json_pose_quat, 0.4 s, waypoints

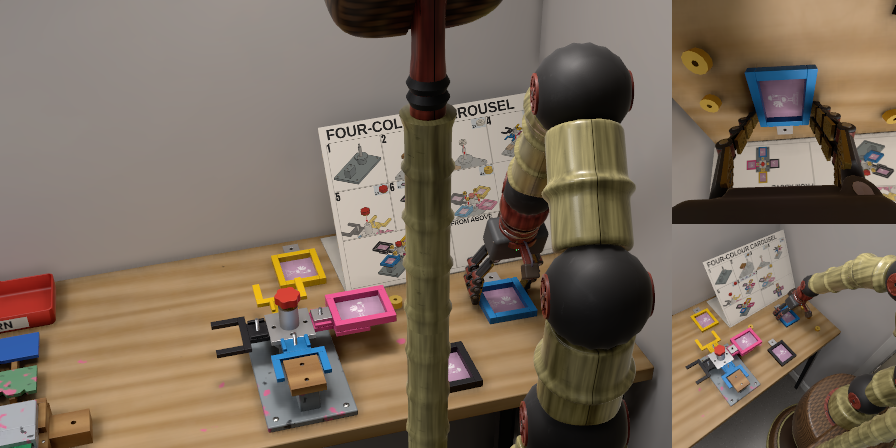R 550 -49 25, 37 3 -93, -9 100 0, 84. Camera -799 341 1059, 84 -7 -54, -11 -99 -5
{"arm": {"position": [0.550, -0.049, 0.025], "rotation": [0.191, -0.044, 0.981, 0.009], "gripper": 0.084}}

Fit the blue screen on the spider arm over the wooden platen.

{"arm": {"position": [0.495, 0.052, 0.103], "rotation": [0.191, -0.048, 0.980, 0.009], "gripper": 0.075}}
